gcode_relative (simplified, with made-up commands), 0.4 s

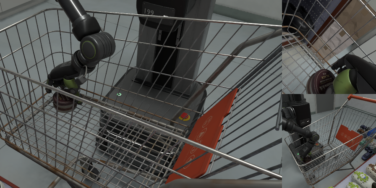R 398 -168 473, -1 0 -100, 3 -100 0, 60, tips 16 -1 114, 17 99 109, 7 50 68, -12 46 62, -26 44 56. Camera 917 255 1017, -73 -26 -63, -39 92 8

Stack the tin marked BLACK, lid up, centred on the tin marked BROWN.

G91 G1 X1.7 Y1.5 Z42.4 A0.0 B0.0 C0.0 S58.5
M100 (ring) 0.0 0.9 1.0
M100 (little) -0.1 -0.2 1.2
